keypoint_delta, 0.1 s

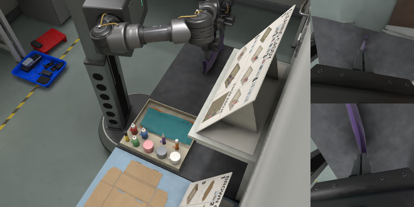R 175 1129 1131, 0 100 0, 88 0 -47, 2. L 270 1129 1307, 0 100 0, 88 0 -48, 2. Base. Camera 1253, -6 80 60, 100 8 0

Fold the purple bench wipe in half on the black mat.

R489515506507500497499499502 L489515507499499499507500495 B500500500
